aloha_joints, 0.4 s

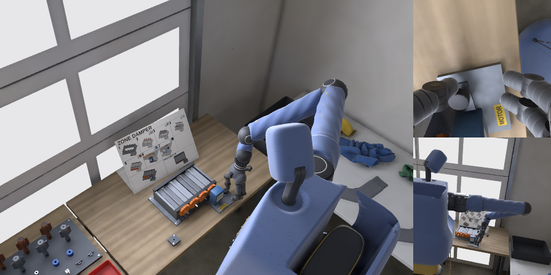R joints 82 74 -120 124 -51 -15 -27, 468 -406 42, 1 17 -99, -93 36 5, 52, tips 0 -41 177, 15 34 178, -15 34 178. Torso joints 901. Base. Camera -164 689 1736, 42 -55 -72, -76 -64 5
[1.428, 1.293, -2.087, 2.165, -0.895, -0.270, -0.464, 0.34, 0.000, -0.041, 0.177, 0.015, 0.034, 0.178, -0.015, 0.034, 0.178, 0.901, 0.000, 0.000, 0.000]

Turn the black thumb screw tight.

[1.403, 1.272, -2.083, 2.210, -0.893, -0.320, -0.414, 0.30, 0.000, -0.034, 0.176, 0.015, 0.034, 0.178, -0.015, 0.035, 0.178, 0.901, 0.000, 0.000, 0.000]
